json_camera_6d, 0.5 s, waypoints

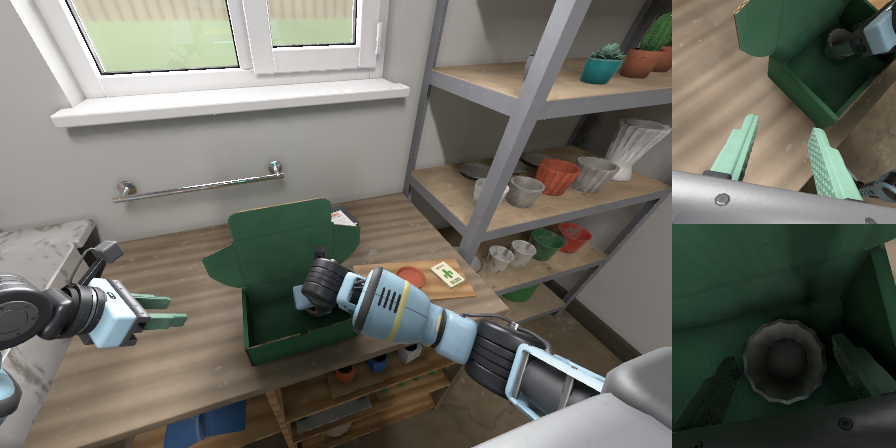R -50 193 693, -14 41 90, 95 -19 23, 85. L -296 156 485, 38 29 88, 79 39 -47, 46. Base. Camera 627, 0 -78 -63
{"right": {"position": [-0.050, 0.193, 0.693], "rotation": [-0.267, -0.894, 0.361, 0.954, -0.191, 0.233], "gripper": 0.085}, "left": {"position": [-0.296, 0.156, 0.485], "rotation": [0.476, -0.875, 0.087, 0.794, 0.385, -0.470], "gripper": 0.046}, "base": [0.000, 0.000, 0.000]}

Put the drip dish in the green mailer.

{"right": {"position": [-0.040, 0.154, 0.593], "rotation": [-0.243, -0.900, 0.363, 0.961, -0.173, 0.215], "gripper": 0.090}, "left": {"position": [-0.296, 0.155, 0.485], "rotation": [0.476, -0.875, 0.086, 0.794, 0.386, -0.469], "gripper": 0.046}, "base": [0.000, 0.000, 0.000]}
